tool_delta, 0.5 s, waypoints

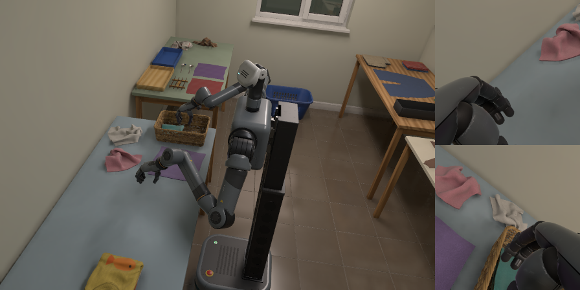R -101 1113 1825, 1 100 1, -98 1 20, 42, tips 17 18 124, 26 76 125, 6 76 125, -15 76 121. L -233 1138 1307, -9 100 3, 97 9 -21, 42, tips 17 -18 124, 26 -76 125, 6 -76 125, -15 -76 121. Base. Camera 2098, 5 57 82, 100 -9 0

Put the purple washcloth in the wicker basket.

R566490556499499495501t500500500i500500500r500500500 L685532557491500500500t500500500i500500500m500500500r500500500 B500500500
